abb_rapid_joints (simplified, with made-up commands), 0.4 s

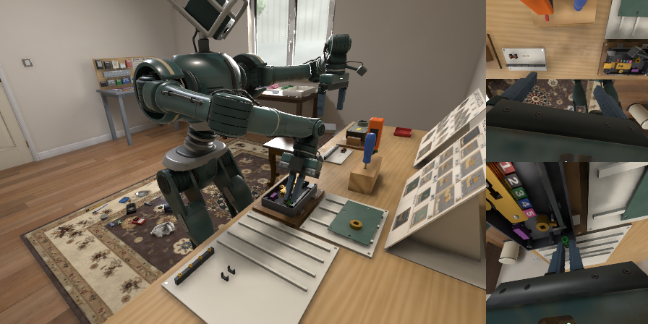R joints 88 9 -107 89 -98 103 171, 425 -92 58, 1 -53 -85, 100 1 0, 10. L joints 89 55 -68 113 -81 110 -132, 401 237 246, -1 0 -100, -22 -98 0, 110. Torso joints 379. Base. Camera 699 -649 454, -57 71 -42, 79 61 -3
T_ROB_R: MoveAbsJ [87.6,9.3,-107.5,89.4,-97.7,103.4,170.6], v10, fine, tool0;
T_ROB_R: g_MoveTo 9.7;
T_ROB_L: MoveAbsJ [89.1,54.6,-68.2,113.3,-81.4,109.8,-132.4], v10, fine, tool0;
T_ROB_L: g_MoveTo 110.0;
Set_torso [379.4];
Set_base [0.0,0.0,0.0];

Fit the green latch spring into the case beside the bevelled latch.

T_ROB_R: MoveAbsJ [86.6,9.1,-108.2,88.7,-98.5,102.8,170.5], v30, fine, tool0;
T_ROB_R: g_MoveTo 0.0;
Set_base [0.0,-0.1,0.0];
